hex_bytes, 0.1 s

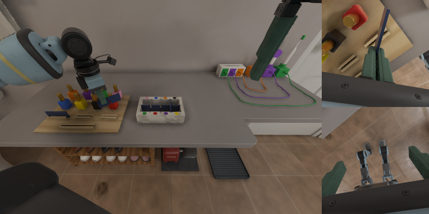R 195 76 142, 0 100 0, 93 0 -36, 110. L -230 301 374, 1 100 3, 58 2 -82, 3. Base. Camera 404, 0 67 74, 100 0 0

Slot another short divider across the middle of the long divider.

8008008008008008000008AE89280980A806700FFF800800800
